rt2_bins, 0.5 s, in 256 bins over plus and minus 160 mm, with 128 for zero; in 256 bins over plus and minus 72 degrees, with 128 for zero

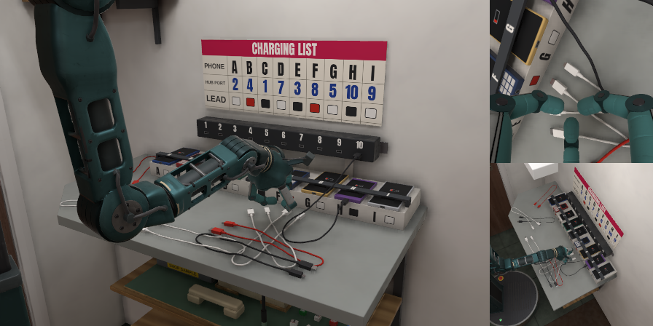R 525 83 54, 47 16 -87, -82 -27 -50, 19, tips 0 -19 136, 15 9 135, -15 9 135. Base. Camera -127 -645 491, 57 76 -33, 79 -61 -3

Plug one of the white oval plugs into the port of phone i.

0 138 133 126 128 128 130 217 128 126 130 131 130 130 126 129 130 128 128 128
